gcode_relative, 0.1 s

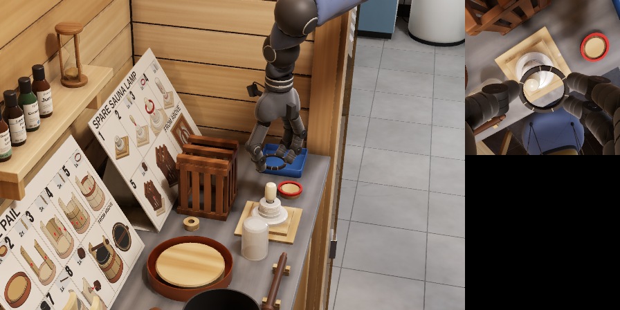R 767 -175 166, 2 -1 -100, -39 -92 0, 51, tips 0 -38 177, 15 37 178, -15 36 178. Base. Camera 219 1205 1062, 36 -78 -52, -90 -43 2

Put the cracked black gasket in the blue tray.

G91 G1 X5.6 Y-20.0 Z-5.7 A-0.3 B-0.2 C-1.0 S36.5
